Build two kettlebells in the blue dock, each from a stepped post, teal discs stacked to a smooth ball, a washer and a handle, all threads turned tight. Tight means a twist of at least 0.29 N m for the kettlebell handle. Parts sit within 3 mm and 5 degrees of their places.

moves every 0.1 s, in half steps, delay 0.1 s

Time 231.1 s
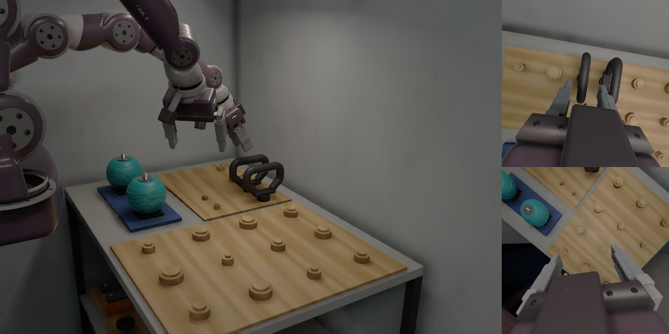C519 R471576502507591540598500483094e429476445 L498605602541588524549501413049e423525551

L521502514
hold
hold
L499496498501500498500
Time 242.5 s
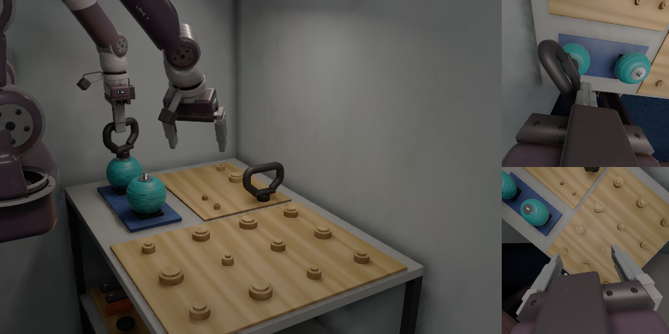C519 R471576502507591540599500483094e429476445 L406591587501600501546500411000e381486543

L471500591499486502500
L519500598499486502500
L564500568502488501500
L594498526504488501500
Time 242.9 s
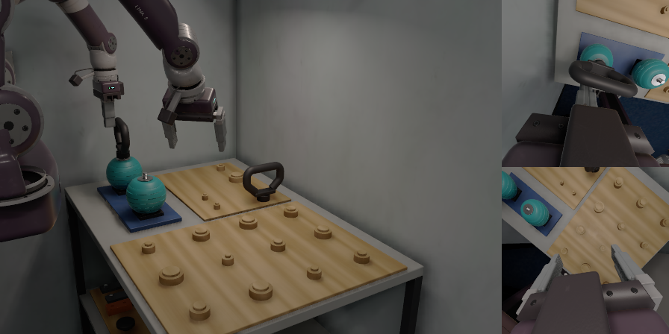C519 R471576502507591540598500483094e430476445 L401591606500600499556499417000e382493556

L591498469502486501500
L571498424502486499500
L519498400501486498500
L468496404501488498500
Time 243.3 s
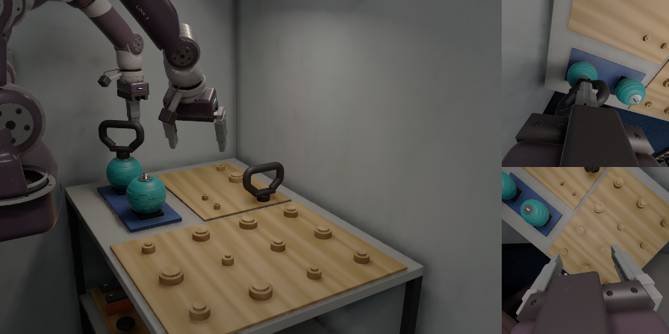C519 R471576502507591540598500483094e429476445 L417592598500600501564501423000e388490549

L423496439499488498500
L400500481498486499500
L411500536498486501500
L439500577498486501500
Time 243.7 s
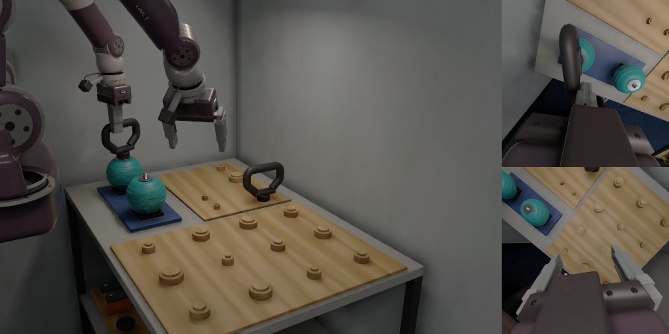C519 R471576502507591540599500483094e429476445 L404591588501600501570500429000e380485544

L490500597499486502500
L540500590499488502500
L581500553502488501500
L599500502502486501500
